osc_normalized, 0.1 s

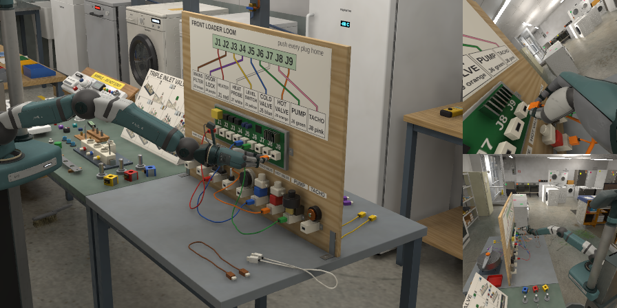R 883 344 253, 52 84 -16, 84 -54 -5, 4, tips 15 33 124, 15 60 126, 7 45 64. Base. Camera 1985 -1418 995, -54 78 -33, 82 57 -1

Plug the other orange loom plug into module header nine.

[0.005, 0.013, 0.002, 0.000, 0.000, 0.000, 1.00, 0.000, 0.000, 0.000, 0.000, 0.000, 0.000, 0.000, 0.000, 0.000, 0.000, 0.000, 0.000]
